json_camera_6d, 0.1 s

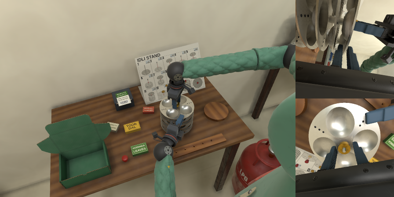R 149 26 1099, 9 70 70, -46 66 -60, 40. L 167 99 1054, 47 -66 59, -9 -70 -71, 12. Base. Camera 991, -9 -70 -71
{"right": {"position": [0.149, 0.026, 1.099], "rotation": [0.883, 0.267, -0.385, -0.459, 0.658, -0.596], "gripper": 0.040}, "left": {"position": [0.167, 0.099, 1.054], "rotation": [-0.876, -0.284, 0.389, -0.089, -0.699, -0.709], "gripper": 0.012}, "base": [0.000, 0.000, 0.000]}

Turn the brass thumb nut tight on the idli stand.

{"right": {"position": [0.149, 0.025, 1.098], "rotation": [0.966, 0.106, -0.235, -0.240, 0.703, -0.670], "gripper": 0.040}, "left": {"position": [0.167, 0.100, 1.054], "rotation": [-0.875, -0.284, 0.392, -0.088, -0.704, -0.705], "gripper": 0.000}, "base": [0.000, 0.000, 0.000]}
